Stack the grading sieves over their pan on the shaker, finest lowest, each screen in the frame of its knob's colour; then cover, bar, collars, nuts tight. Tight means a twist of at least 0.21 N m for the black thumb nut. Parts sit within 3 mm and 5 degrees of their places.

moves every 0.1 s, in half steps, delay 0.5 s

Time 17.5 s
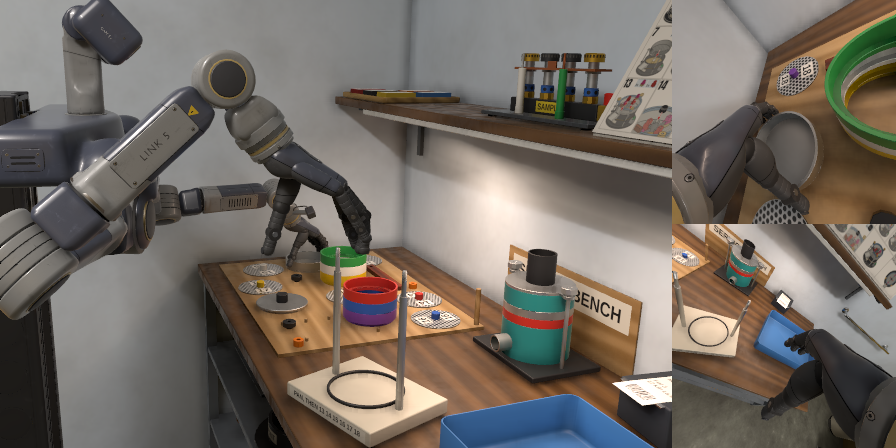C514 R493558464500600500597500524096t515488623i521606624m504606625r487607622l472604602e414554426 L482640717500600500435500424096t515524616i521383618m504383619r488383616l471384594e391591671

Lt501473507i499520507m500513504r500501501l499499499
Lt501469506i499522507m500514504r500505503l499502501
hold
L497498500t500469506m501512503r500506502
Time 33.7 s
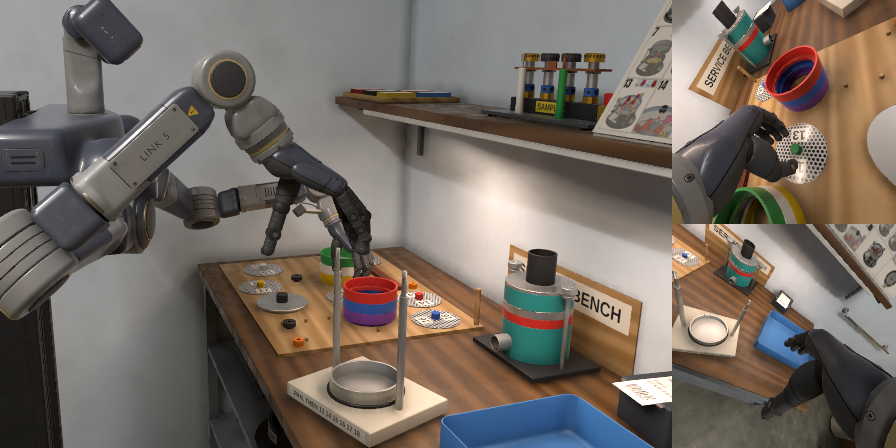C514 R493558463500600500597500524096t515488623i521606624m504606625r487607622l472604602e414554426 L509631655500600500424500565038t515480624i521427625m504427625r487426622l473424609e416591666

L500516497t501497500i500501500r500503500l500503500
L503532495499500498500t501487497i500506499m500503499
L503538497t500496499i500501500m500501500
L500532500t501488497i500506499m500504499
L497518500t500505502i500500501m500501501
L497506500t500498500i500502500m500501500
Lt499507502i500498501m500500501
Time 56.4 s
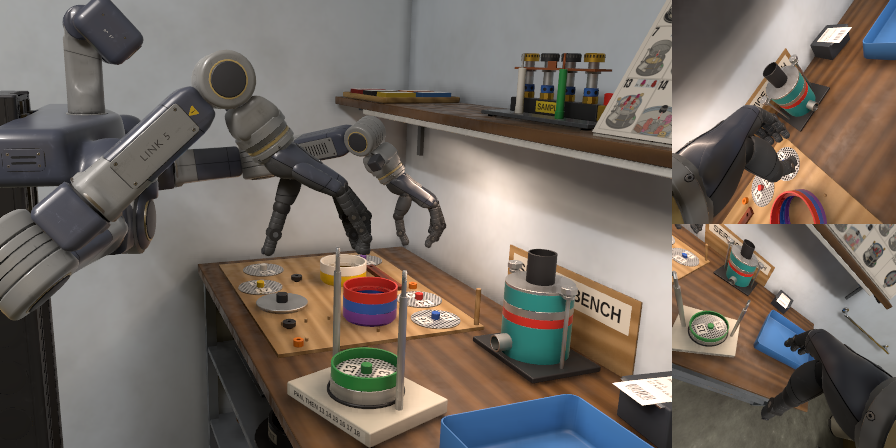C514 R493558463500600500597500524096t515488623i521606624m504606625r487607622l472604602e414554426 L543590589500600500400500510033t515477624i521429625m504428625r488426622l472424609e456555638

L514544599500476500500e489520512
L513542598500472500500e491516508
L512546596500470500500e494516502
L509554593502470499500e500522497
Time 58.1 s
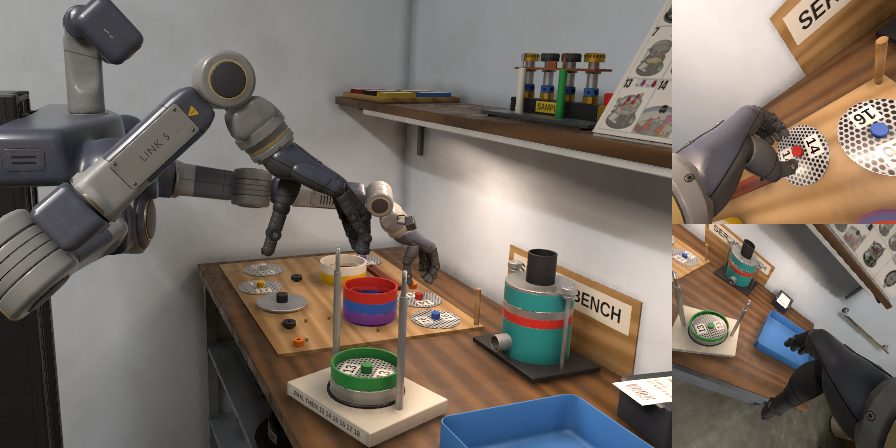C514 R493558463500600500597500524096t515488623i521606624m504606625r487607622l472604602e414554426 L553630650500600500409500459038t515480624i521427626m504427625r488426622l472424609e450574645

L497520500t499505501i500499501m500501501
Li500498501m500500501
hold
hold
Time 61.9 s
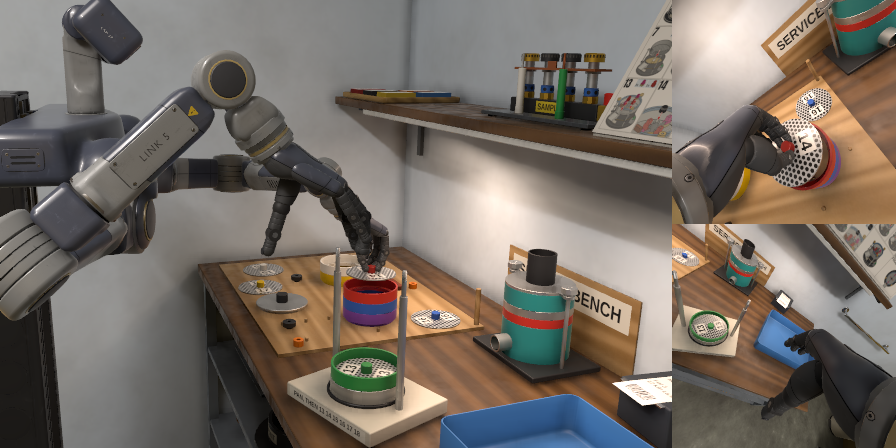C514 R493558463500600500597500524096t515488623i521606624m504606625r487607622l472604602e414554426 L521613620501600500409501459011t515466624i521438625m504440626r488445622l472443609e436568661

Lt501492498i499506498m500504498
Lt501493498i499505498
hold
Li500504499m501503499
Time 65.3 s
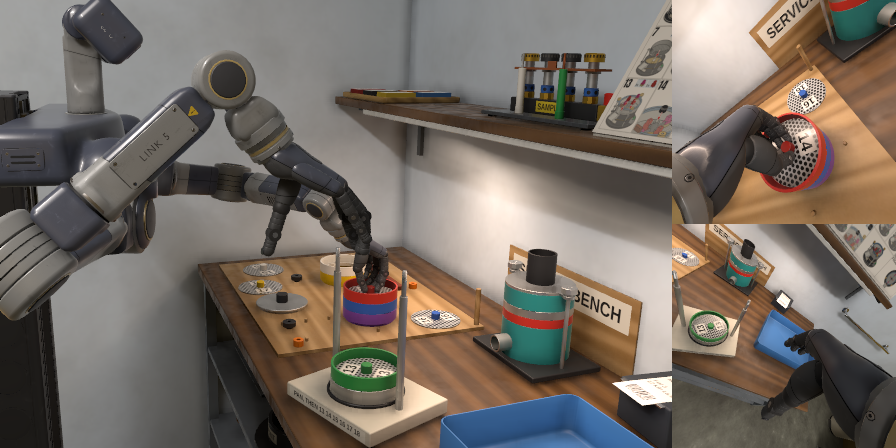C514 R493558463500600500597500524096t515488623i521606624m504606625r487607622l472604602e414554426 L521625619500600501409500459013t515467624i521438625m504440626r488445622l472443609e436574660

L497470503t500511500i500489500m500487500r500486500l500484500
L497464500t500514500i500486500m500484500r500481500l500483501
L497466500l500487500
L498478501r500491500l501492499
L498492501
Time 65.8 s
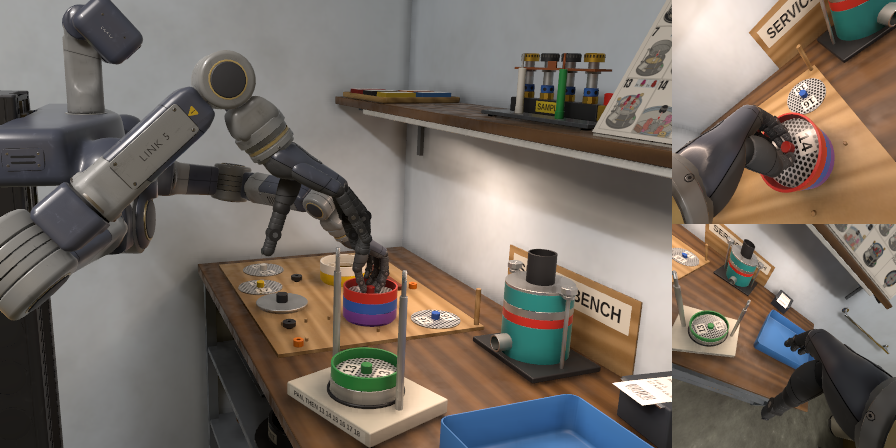C514 R493558463500600500597500524096t515488623i521606624m504606625r487607622l472604602e414554426 L521625619500600501409500459019t515471624i521435626m504438626r488441622l472439609e436573660

hold
hold
hold
hold
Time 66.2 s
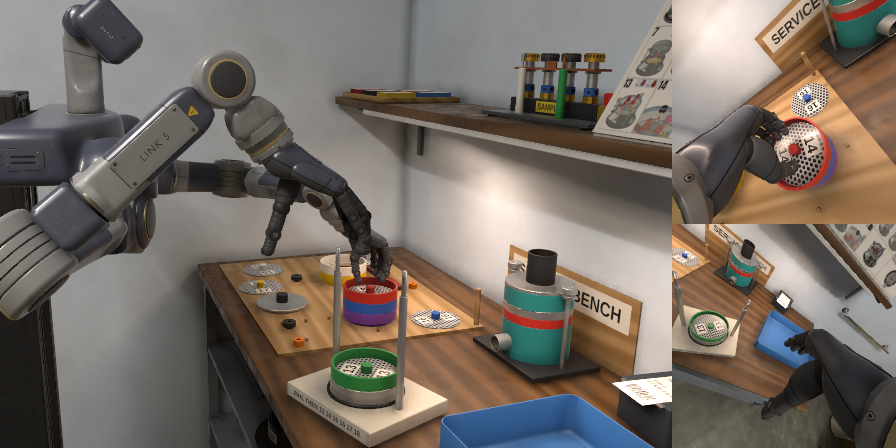C514 R493558463500600500597500524096t515488623i521606624m504606625r487607622l472604602e414554426 L521618619500600501409500459046t515483624i521422626m504423626r488424622l472422610e437571661

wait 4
L497500500t500508500i500493500m500492500r500492500l500493500
Lt500516500i500484500m500484500r500484500l500486498
Lt501521500i500481500m500478500r500481500l499482494
Lt501524496i500476495m500479498r500475496l500484492
Lt500521493i500477491m500477492r500477492l499479486
Lt500522489i500480489m500479489r500481491
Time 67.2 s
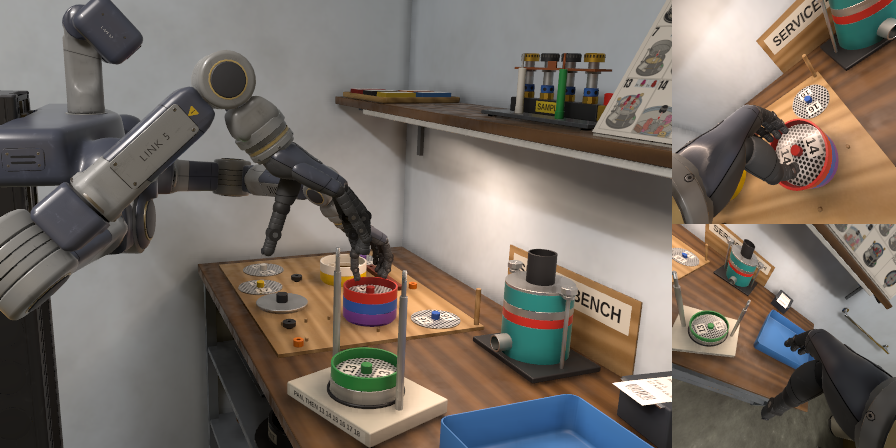C514 R493558463500600500597500524096t515488623i521606624m504606625r487607622l472604602e414554426 L521617619500600501409500459050t515486624i521420626m504421626r488420622l473418609e437570661

Lt498515491i500487491l500490492
L498502501t497508495m501493495r500493495l499494495
L500512500t500502498r500496497
L502524499m500499499
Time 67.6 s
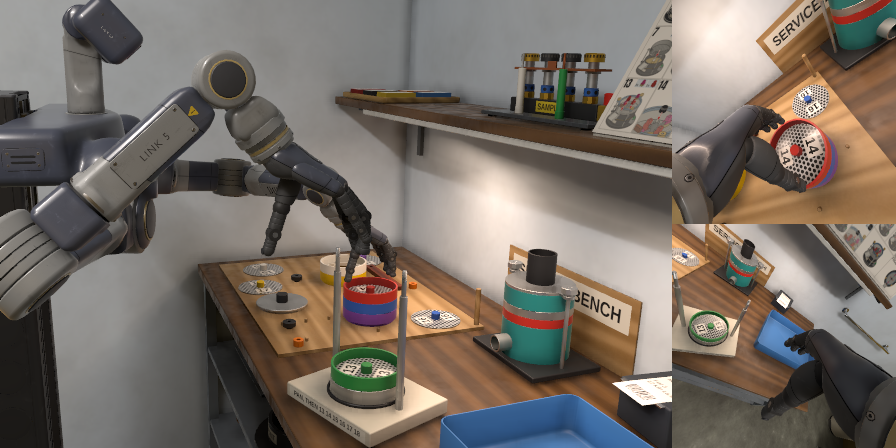C514 R493558463500600500597500524096t515488623i521606624m504606625r487607622l472604602e414554426 L521617619500600501409500459096t516512623i521394623m504395625r488393620l472396602e437570661

L499530498e500512497
L499532498e499512498
L498528501e499512498
L497524500
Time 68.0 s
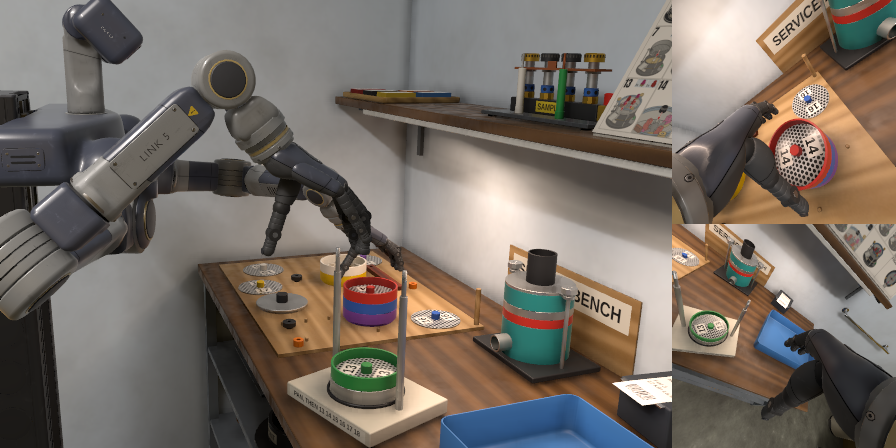C514 R493558463500600500597500524096t515488623i521606624m504606625r487607622l472604602e414554426 L521619619500600501409500459096t513530613i521377613m504377614r488377611l471382591e437571660

L498512501
L498504501
hold
hold
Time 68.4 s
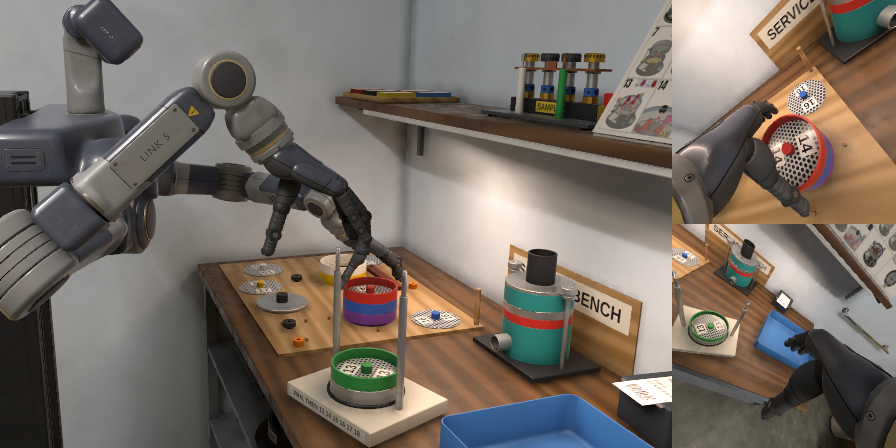C514 R493558463500600500597500524096t515488623i521606624m504606625r487607622l472604602e414554426 L521625619500600501409500459096t515530613i521377613m504376614r488376610l471381591e437573660

hold
Lt500494504i500507506m500508506r500508506l501508507
Lt500488507i500511508m500512508r500512508l501512510
Li500512508m500512508r500512508l501511509
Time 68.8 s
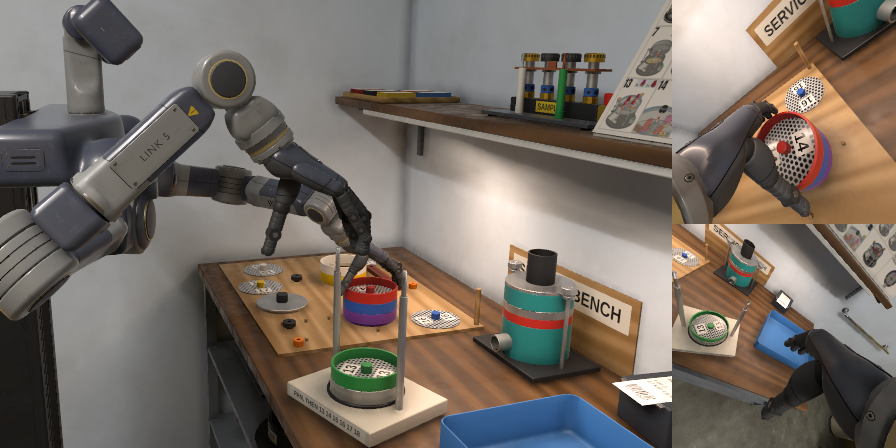C514 R493558463500600500597500524096t515488623i521606624m504606625r487607622l472604602e414554426 L521628619500600501409500459096t515530613i521377613m504376614r488376610l471381591e437575660

Lt500497502i500506503m500501500r500504503l500501501
Lt500498500i499503500m500498497
Lt500497500
Lt500491503i499507503m500504502r500504502l500503502
Lt500491504i500507504
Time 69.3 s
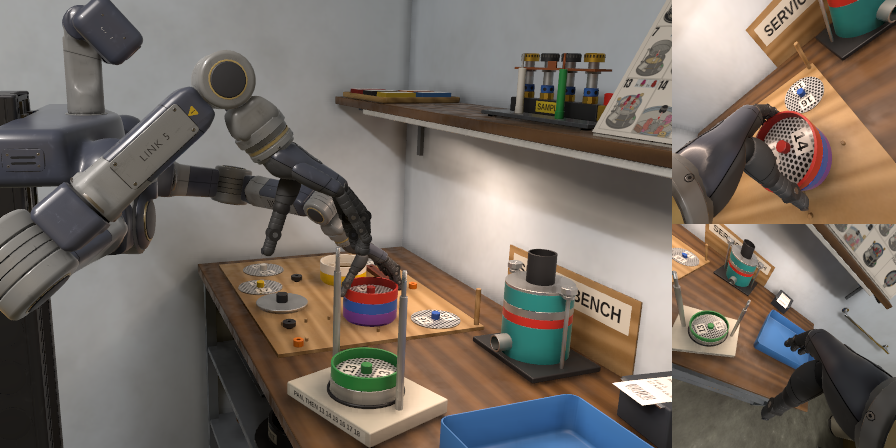C514 R493558463500600500597500524096t515488623i521606624m504606625r487607622l472604602e414554426 L521627619500600501409500459096t515525616i522383618m504384620r488385617l472391599e437575660

Lt500492503i500508504m500505503
L498500501498498501500t500492503i500509504r500503501
L498500501t499491503r500503501
L498498501t498491503i500511504m500504501r500504501
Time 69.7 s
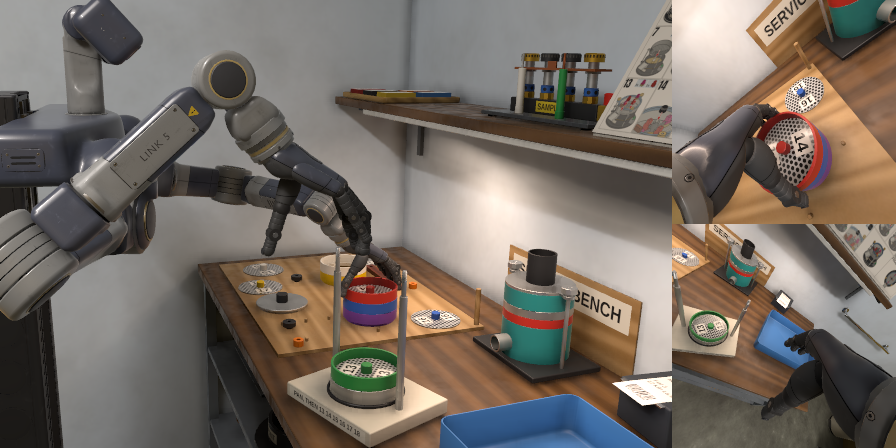C514 R493558463500600500597500524096t515488623i521606624m504606625r487607622l472604602e414554426 L521628619500600501409501459096t515522617i521385618m504384619r488388619l472391599e437575660

L497494503
L497490503t497490503i500512505m501506501
L498474501t497488503i499512504
L500460497500502500500
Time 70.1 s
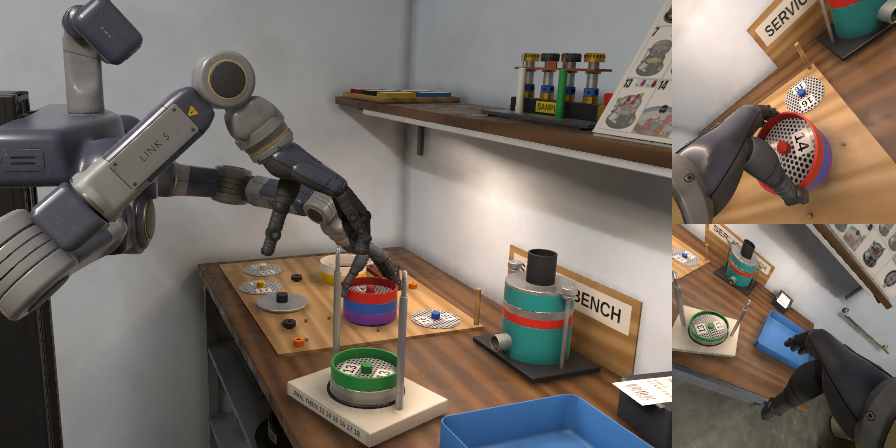C514 R493558463500600500597500524096t515488623i521606624m504606625r487607622l472604602e414554426 L521627619500600500409500458096t516520618i521385619m504386621r487389620l472394601e437575660

L512460483t498486504i499514505r501505501
L523466465500504500500m500507502e534478475
L538470443t497485504i499515505e550478457
L549474424502506499500t497483504m501508502e558478442
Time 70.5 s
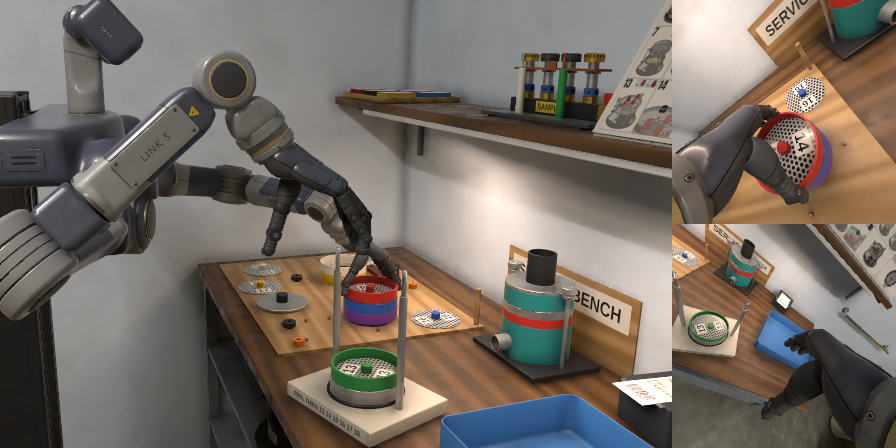C514 R493558463500600500597500524096t515488623i521606624m504606625r487607622l472604602e414554426 L521626619500600500409500458096t516520619i522385619m504386621r487389620l472394601e437575660

L550474412502508499500e561482429
L544472409499506498500t498481505i499516506e554482427
L537472407499506498500e547482425
L529470406500508500500t498479505i499517506m501509502r500506502e542484422
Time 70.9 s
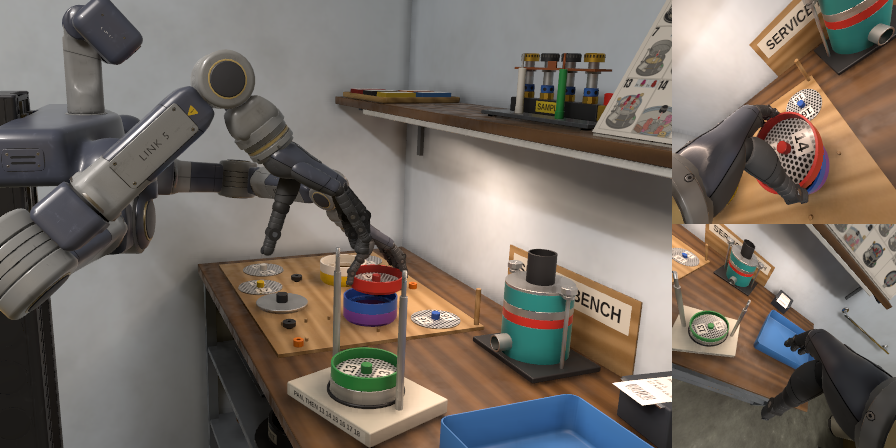C514 R493558463500600500597500524096t515488623i521606624m504606625r487607622l472604602e414554426 L527617611500600500408500460096t515519619i522385619m504386621r488390620l472394601e444570654

L519470404500508500500e535484422
L511470403499508498500t498477506i499519506e530480423
L502468402500508497500t498476506m501510502r501507502
L490468402500508497500t498474506i498520506
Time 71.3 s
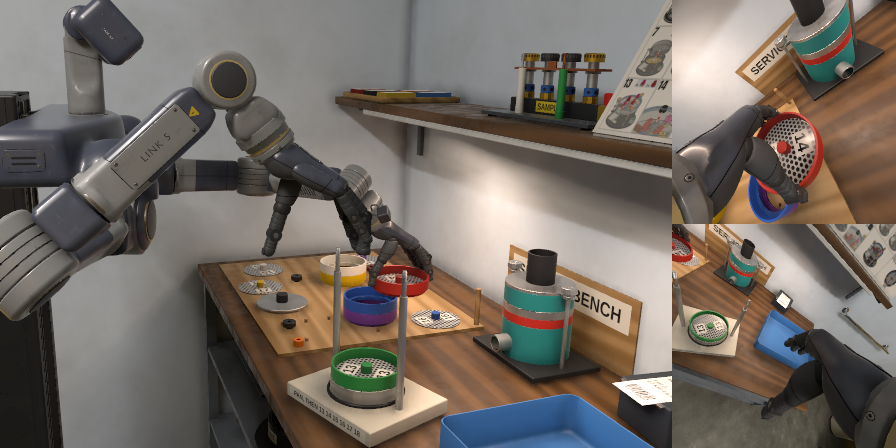C514 R493558463500600500597500524096t515488623i521606624m504606625r487607622l472604602e414554426 L538612591500600500406500465096t515519619i522385619m504386621r488389620l472394601e456565638

L478468404499508498500
L469468406500508500500t498472506r501507502
L461470408500508500500e506478438
L453472412499506498500
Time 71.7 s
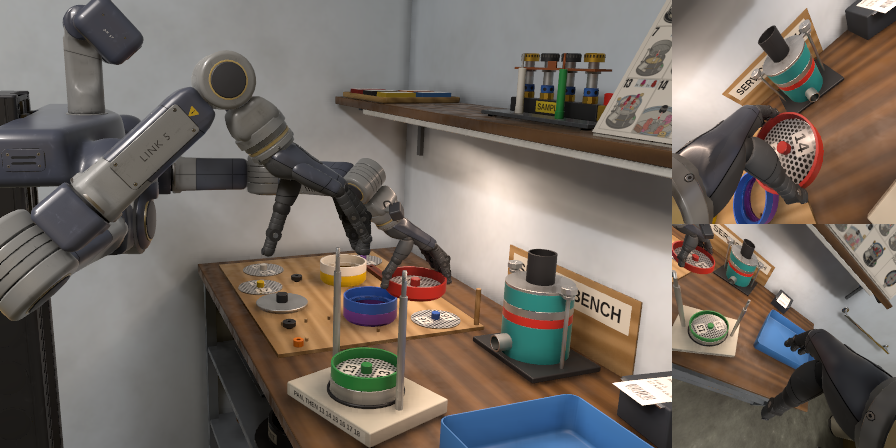C514 R493558463500600500597500524096t515488623i521606624m504606625r487607622l472604602e414554426 L541606572500600500405500470096t515520619i522386620m504386621r487390620l472394601e462562625

L443476415499506498500
L435484418500508500500
L437502427500508500500
L441528437500506500500r501508503e498512460
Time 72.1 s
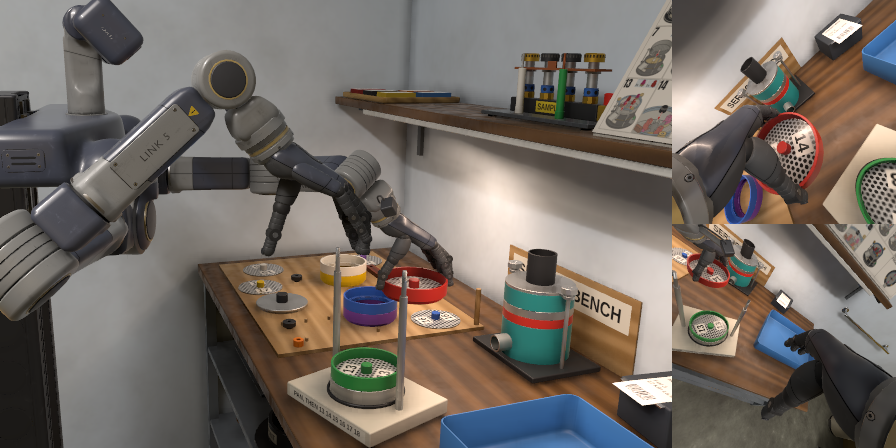C514 R493558463500600500597500524096t515488623i521606624m504606625r487607622l472604602e414554426 L536600550500600500403500476096t515520619i522386620m504386621r488390620l472394601e465559610

L449560454e499522470
L461578468498504501500e497536484
L478570482t499473506r501510503e498536488
L489550493
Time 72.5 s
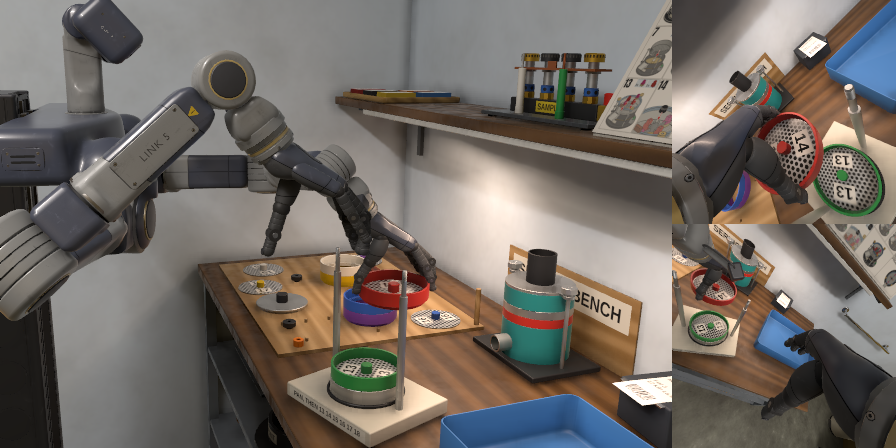C514 R493558463500600500597500524096t515488623i521606624m504606625r487607622l472604602e414554426 L524596531501600500402501482096t515520619i522386620m504386621r488390620l472394601e465556599

L494526499
L496506501r501509502
hold
hold
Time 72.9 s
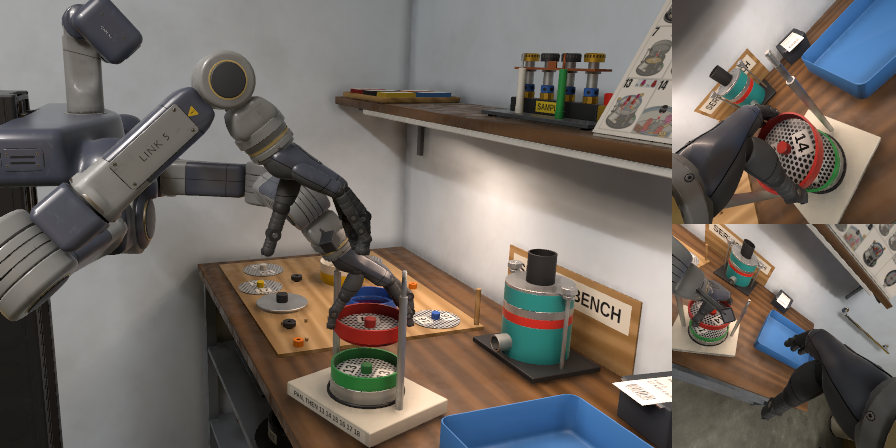C514 R493558463500600500597500524096t515488623i521606624m504606625r487607622l472604602e414554426 L515610521500600500401500485096t515520619i522386620m504386621r488390620l472394601e465561593

Lt497473506r501510503
hold
hold
hold
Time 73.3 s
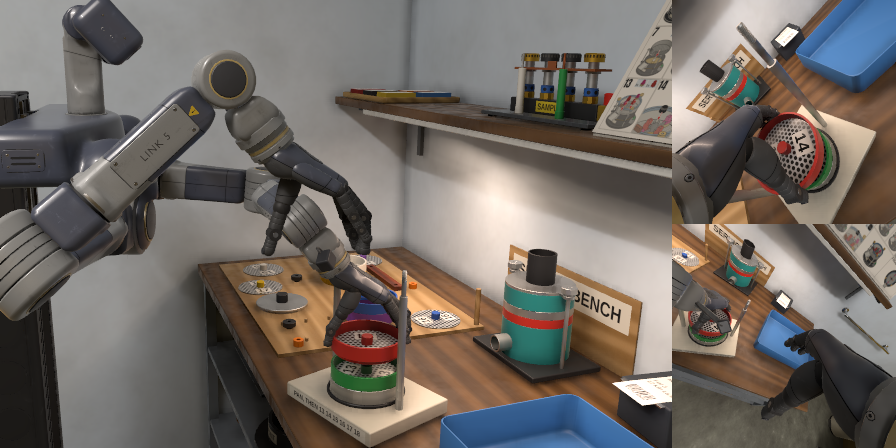C514 R493558463500600500597500524096t515488623i521606624m504606625r487607622l472604602e414554426 L514615520500600500401500485096t515520619i522386620m504386621r488390621l472394601e465565593

hold
L497496503
hold
hold
L498498501t497474506m501510502r501509502
hold
hold
Lt497474505r501511503
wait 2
L497510503507500499500
L497524503513500497500
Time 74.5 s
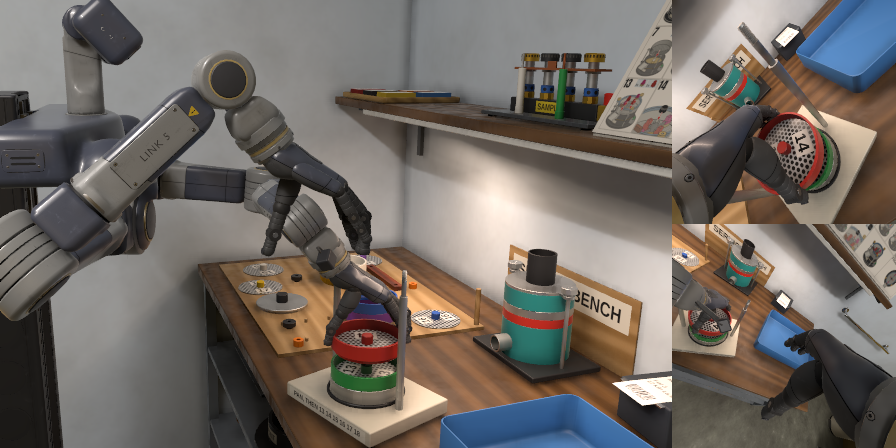C514 R493558463500600500597500524096t515488623i521606624m504606625r487607622l472604602e414554426 L514615521500600500401500485096t515520619i522386620m504387621r488390621l472394601e465565593

L498524501
L497518500
L497512500t496476505
L497506497
L497502500493500498500
L497504505485500497500
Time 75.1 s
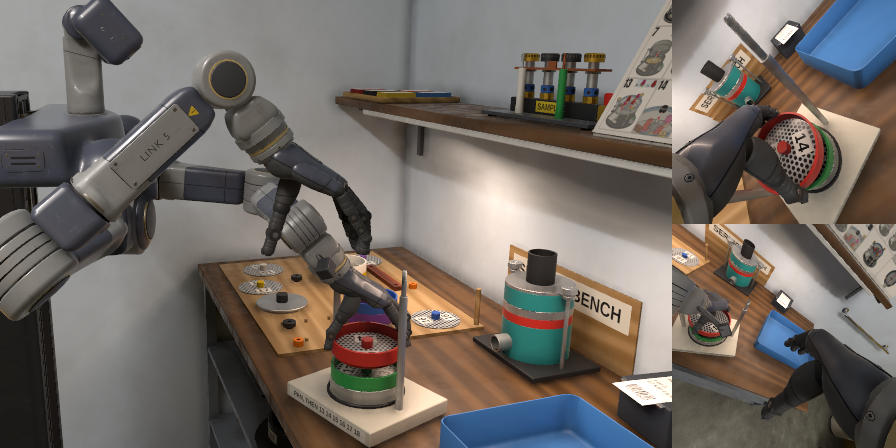C514 R493558463500600500597500524096t515488623i521606624m504606625r487607622l472604602e414554426 L514619521501600505401502485096t515519619i522386620m504386621r488390621l472394601e464566590

hold
L497500503494500499500
L497500500
L497502500500500500500
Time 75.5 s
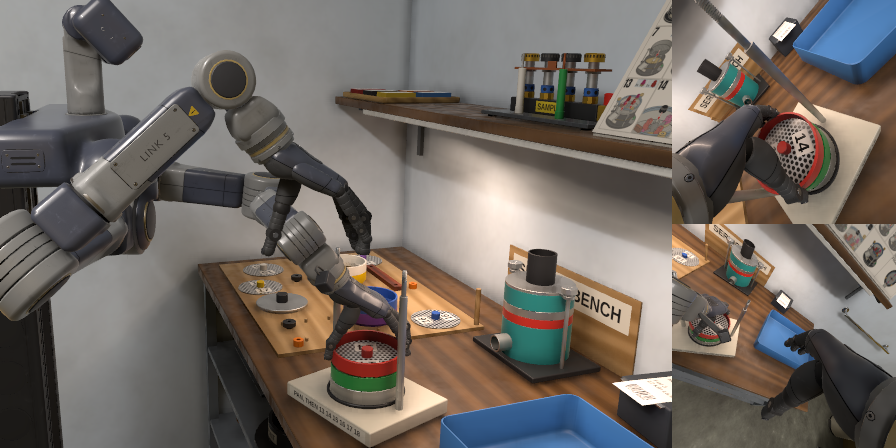C514 R493558463500600500597500524096t515488623i521606624m504606625r487607622l472604602e414554426 L514621520501600505401502485096t515519619i522386620m504386621r488390621l472394601e464567590

hold
L497500503t495476505r501512503
hold
hold
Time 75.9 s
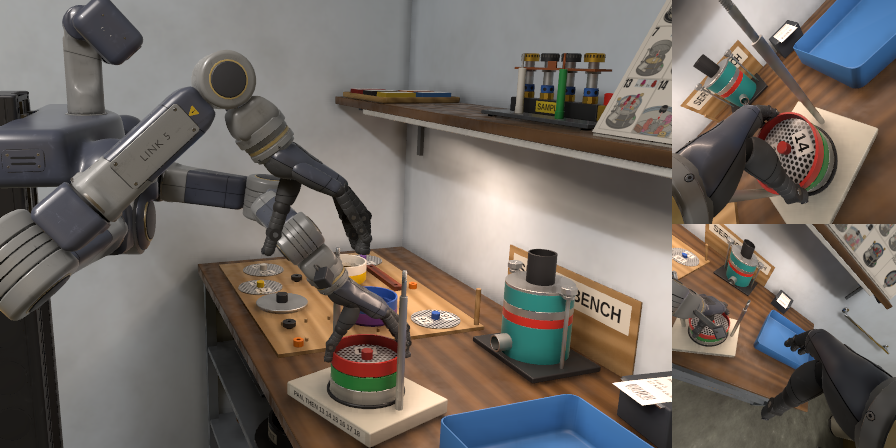C514 R493558463500600500597500524096t515488623i521606624m504606625r487607622l472604602e414554426 L514622521502600498401502485096t515520619i522386620m504386621r488390621l472394601e464570594

Lt498480505i499514504m501508501r501509502
Lt499494502i500505502m500503501r500503501
Lt500501500i500499500m500499500r500499500l500499499
L498496501t500502499i500498499m500498499r500498499l500498498
L498480501502500499500t501503498i500498498m500497497r500497498l500496497
L497462500503500500500t500503497i500497497m500496496r500497497l500495497e502472493
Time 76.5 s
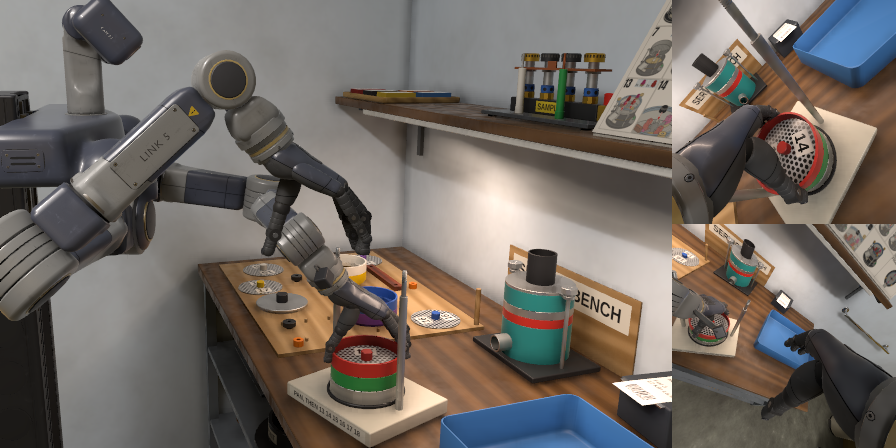C514 R493558463500600500597500524096t515488623i521606624m504606625r487607622l472604602e414554426 L514622521502600498401501484096t515520619i522386619m504386621r488390620l472394601e464570594

L497452500503500503500t502508495i499493495m500493495r500489492l500490492
L498454501503500503500t498506496i499495496m500494496l500491493
L497470503t499504497r500493494l499493494
hold
L498498501r500499499
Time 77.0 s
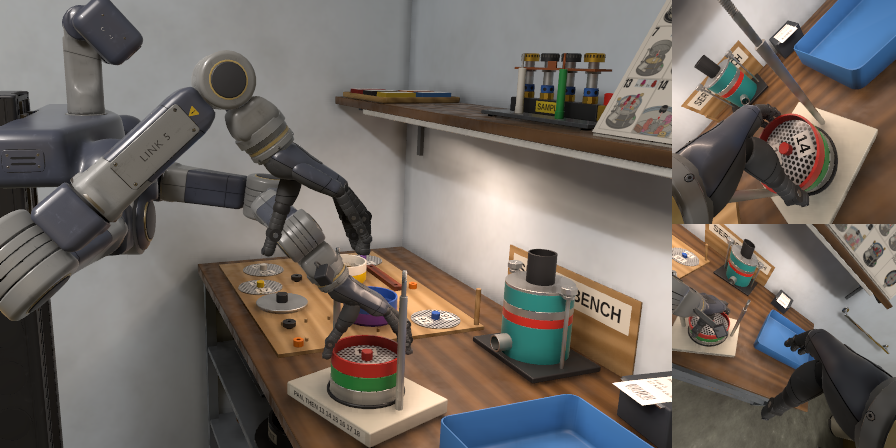C514 R493558463500600500597500524096t515488623i521606624m504606625r487607622l472604602e414554426 L514620521502600499401502484096t516523617i522383618m504383619r487387619l472391599e464569594

L498498501
Ll500499499
hold
hold
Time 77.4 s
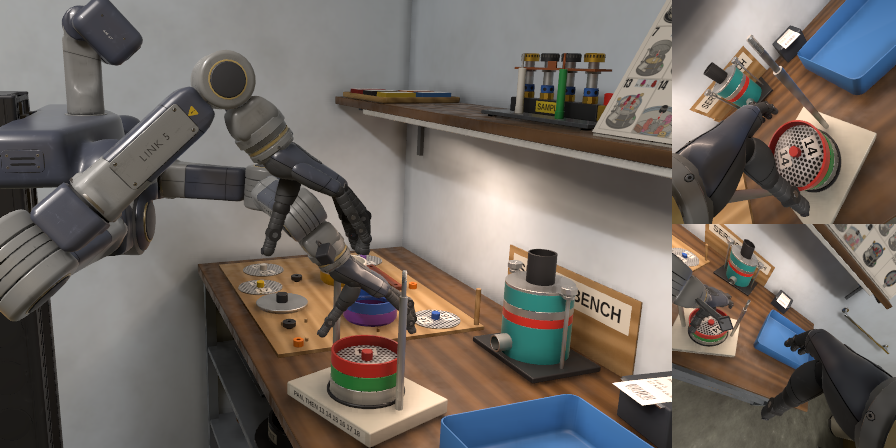C514 R493558463500600500597500524096t515488623i521606624m504606625r487607622l472604602e414554426 L514612520500600500401500485096t515530613i521377613m504376614r487377611l471381590e465563593

L498474507t500493504i500508506m500509506r500508506l501509508
L500446513500502500500t500488507i500512508m500513508r500512508l501512510
L500420518500506500500t500489507i500513508m500512508r500512508l501512509
L499404521500506500500i500512507m500512506r500512506l500510507e501450514
L499396524500506500500t500497502i500511505m500512503r500511504l500509506e498444520
L499396527500506500500t500496502i500512503m500512501r500511502l500508504e497448515
L501400533500508500500t500491503i500509501m500512500r500512500l500506503e495454522
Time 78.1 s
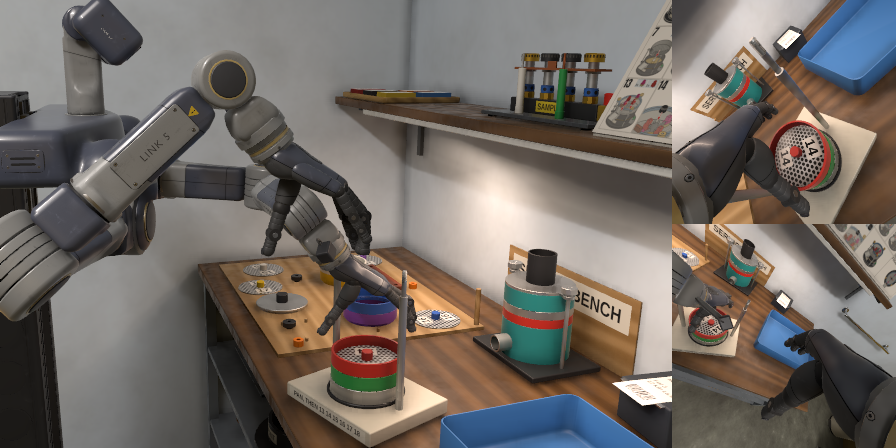C514 R493558463500600500597500524096t515488623i521606624m504606625r487607622l472604602e414554426 L514610521500600500401500485096t515529613i521379614m504378616r487378612l471383592e465563593

L502406543500510500500t500489503i500512500m500513500r500512500e494458534
L502432566500514500500t500490502i500511500m500513500r500512500l500500501e496474555
L505460584500518500500t500492501i500511500m500512500r500513500l501505502e493490583
L503492598500520500500t500486500i500511500m500512500r500512500l501509503
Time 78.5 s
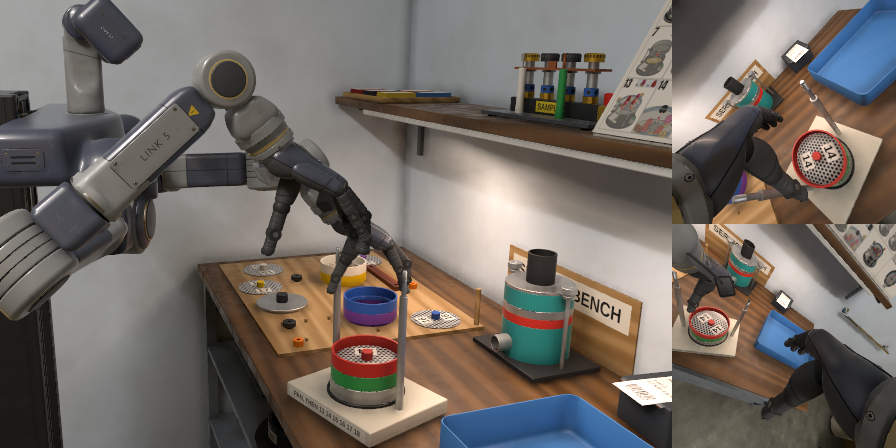C514 R493558463500600500597500524096t515488623i521606624m504606625r487607622l472604602e414554426 L515590525500600500401500489096t515517621i521395624m504395625r487394621l472398603e465553597

L500514604500522500500t500487500i500511500m500511500r500512500l500512502
L499526602500520500500t500488500i500506500m500505500r500505500l499511500
L496528602500518500500t500488500i500505500m500503500r500504500l499508499e471540594
L492530600500518500500t500489500i500503500l500503499e463538590
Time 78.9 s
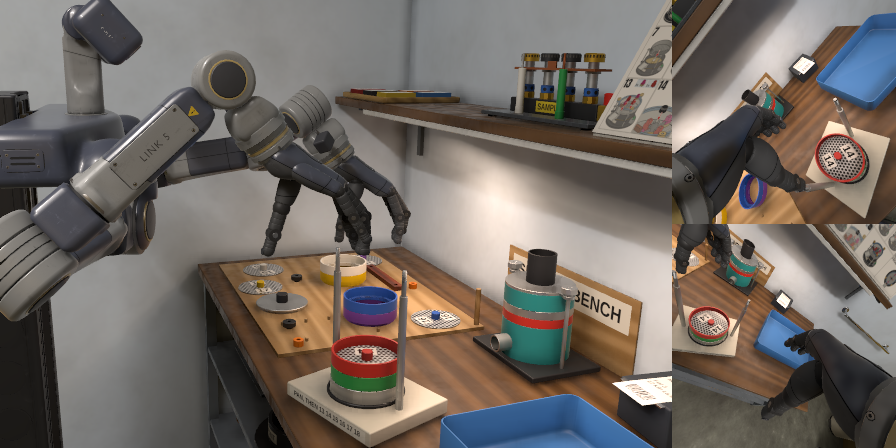C514 R493558463500600500597500524096t515488623i521606624m504606625r487607622l472604602e414554426 L515571535500600500400500497079t515506624i521411626m504412625r487410622l472403606e464544606

L490532601500516500500t500493500i500506499m500503500l500503500e456542585
L489532600500514500500t500499500i500501500m500501500e450542580
L486532600498514501500t500495499i500503499m500501500e446540570
L485530601500512500500t501484497i500507499m500504499e439540568
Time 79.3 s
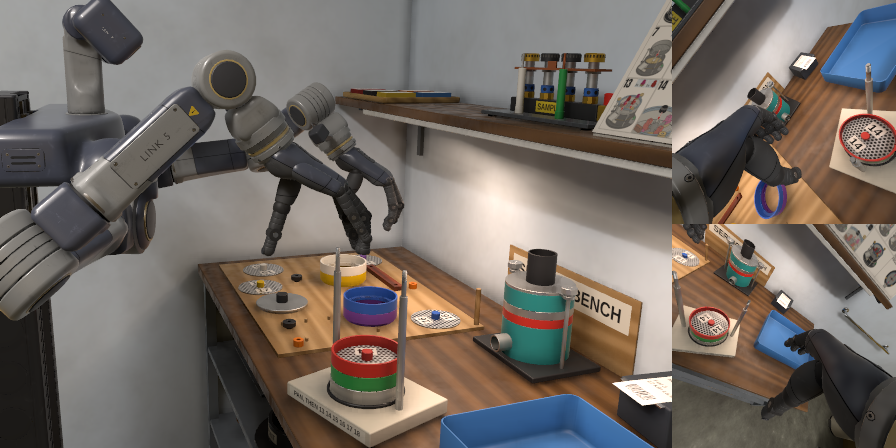C514 R493558463500600500597500524096t515488623i521606624m504606625r487607622l472604602e414554426 L516573557501600500401501513052t515491624i521423626m504425625r487424622l473418610e460549628

L482530601500510500500t500499500i500499500m500499500
L478532599501508502500
L475530598500508500500
L472532598500506500500e429540540
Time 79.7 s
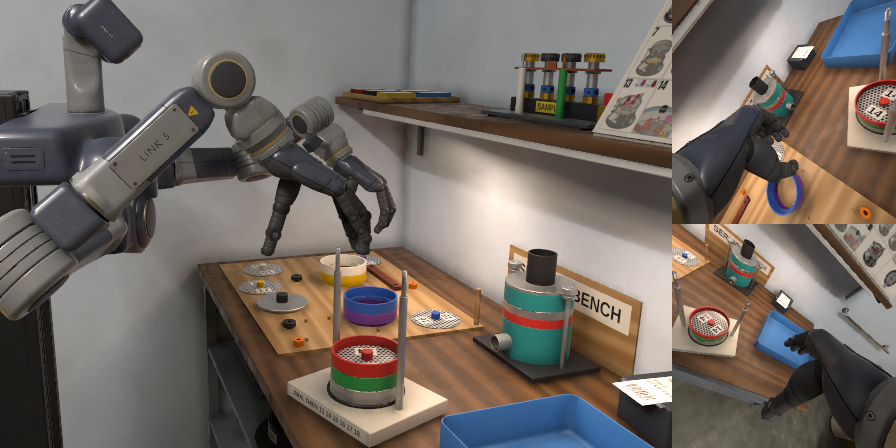C514 R493558463500600500597500524096t515488623i521606624m504606625r487607622l472604602e414554426 L514581582501600500404501526039t515481624i521428625m504427625r487426622l472423609e447561652

L472532598500504500500e430532534
L468532596501504502500e430532529
L465532596e431534523
L464532595500500500500e432532517
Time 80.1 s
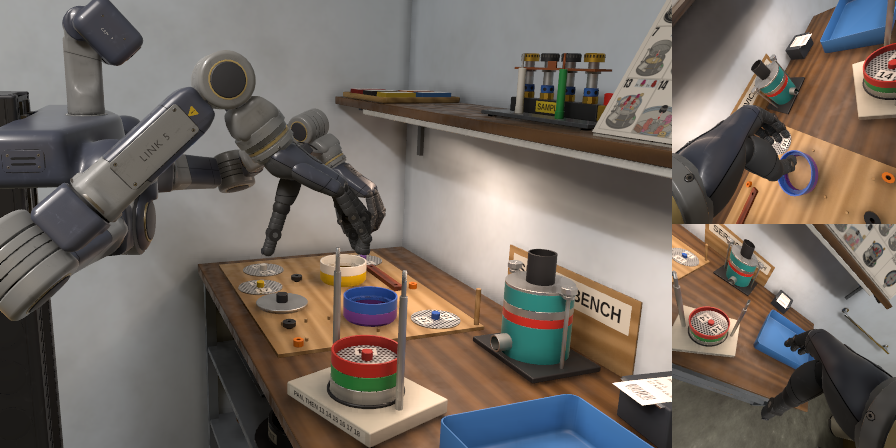C514 R493558463500600500597500524096t515488623i521606624m504606625r487607622l472604602e414554426 L510588604501600500406501534035t515478624i521428625m504427625r487426622l472424609e432571664

L463532593e431532513
L458532591500498500500e438528507
L454532589501496502500e439526504
L452532589501494502500e439524501
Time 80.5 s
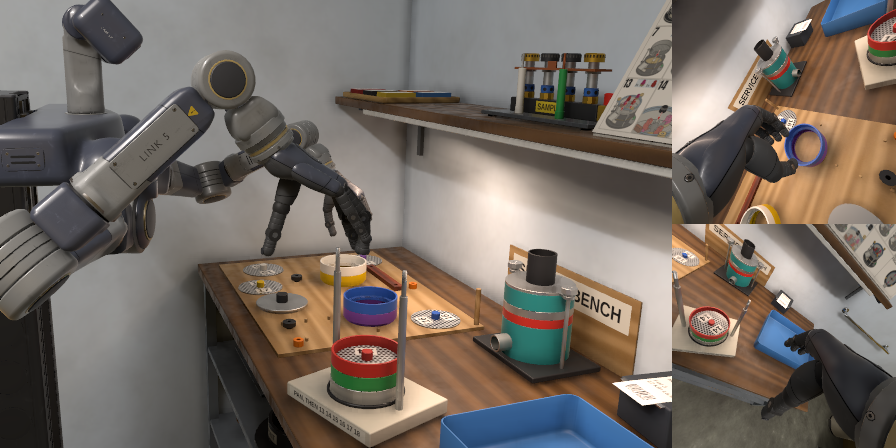C514 R493558463500600500597500524096t515488623i521606624m504606625r487607622l472604602e414554426 L504595625500600500407500537037t515479624i521427625m504427625r487426622l472424609e416578670

L452532589500492500500e441522497
L450530588500492500500e444520495
L446530586500490500500e447520492
L444532583500488500500e448520491
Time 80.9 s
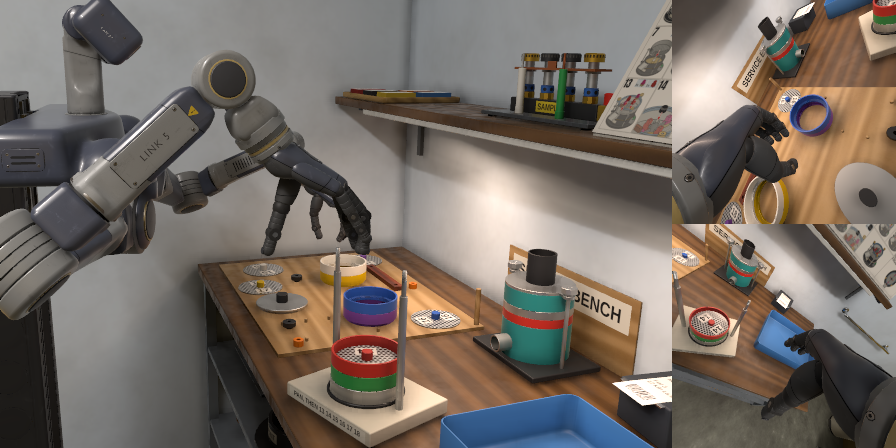C514 R493558463500600500597500524096t515488623i521606624m504606625r487607622l472604602e414554426 L496602644501600500407501536037t515479624i521427625m504427625r487426622l472424609e405584672

L444530583500488500500e451516488
L441530580501486502500e456514487
L438530579501484502500e457514486
L437534578500484500500e459514485
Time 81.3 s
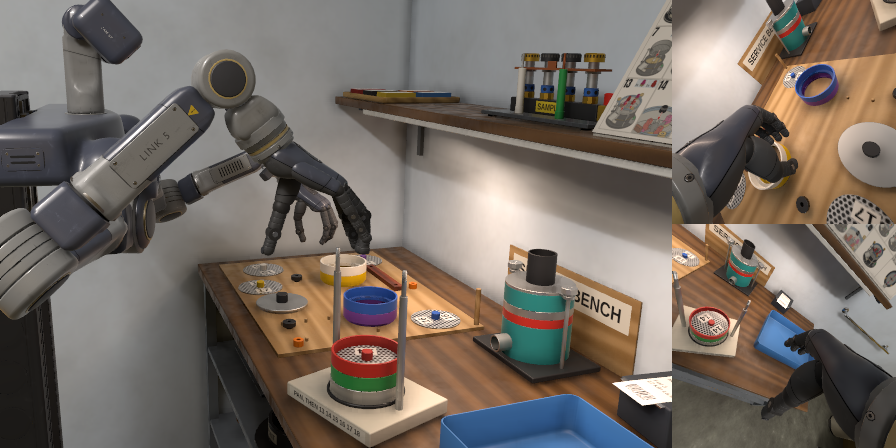C514 R493557463500600500597500524096t515488623i521606624m504606625r487607622l472604602e414554426 L486609663501600500405501531037t515479624i521427625m504427625r487426622l472424609e391589672

L437538575500484500500e463514484
L438542572501484502500e468516483
L441542567501484502500e473516483
L451534551502486499500e479512487
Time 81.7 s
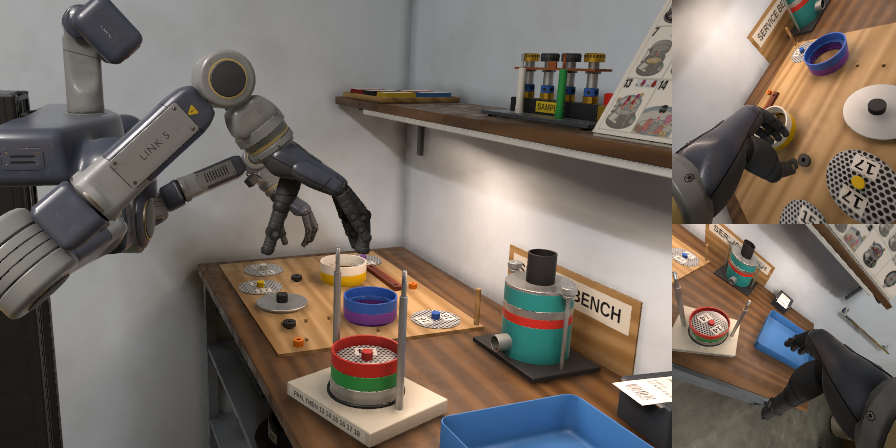C514 R493557464500600500597500524096t515488623i521606624m504606625r487607622l472604602e414554426 L473616682500600500402500522037t515479624i521427625m504427625r487426622l472424609e380593669

L464524535502490499500
L481512518500494500500
hold
hold
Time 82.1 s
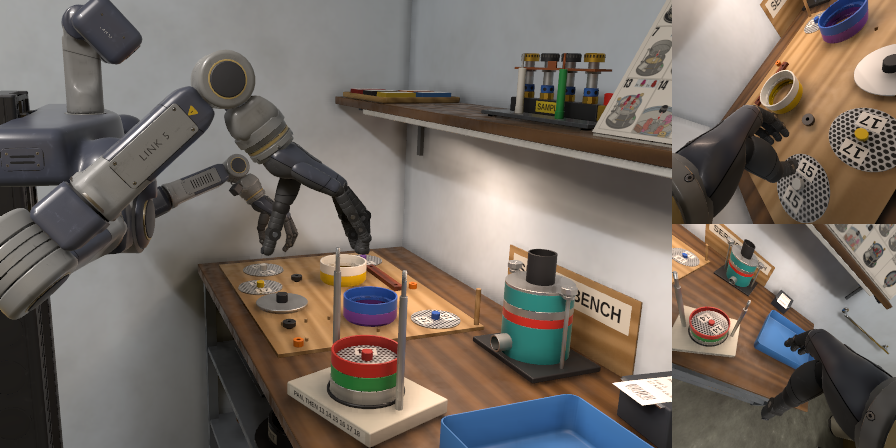C514 R493558464500600500597500524096t515488623i521606624m504606625r487607622l472604602e414554426 L458626700500600500400500508037t515479624i521427625m504427625r487426622l472424609e370597664

L499498498
hold
hold
hold
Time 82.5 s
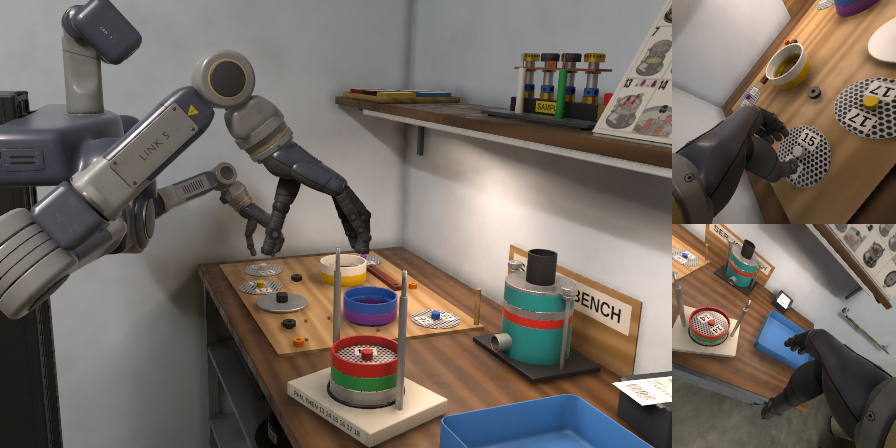C514 R492557464500600500597500524096t515488623i521606624m504606625r487607622l472604602e415554426 L451630707501600500400501501037t515479624i521427625m504427625r487426622l472424609e368598663

hold
L500500497
L499500496
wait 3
L496516498t500497500i500502500m500503500r500503500l500503500
